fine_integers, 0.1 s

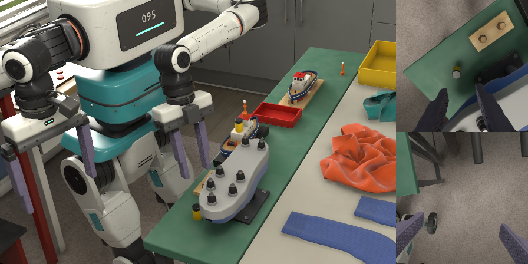R 341 -468 1048, 0 0 -100, -10 -100 0, 128. L 406 -160 937, 18 -4 -98, 28 96 1, 47. Base. Camera 1089 -901 1641, -57 64 -52, 77 63 -7
34081,-46758,104820,-31357,1507,-16,12800,40574,-15986,93672,4253,29248,-232,4689,0,0,0

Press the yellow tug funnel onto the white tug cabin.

34098,-46720,104829,-31344,1505,-13,12800,40954,-17214,88567,3960,29092,-365,4689,-18,2,0
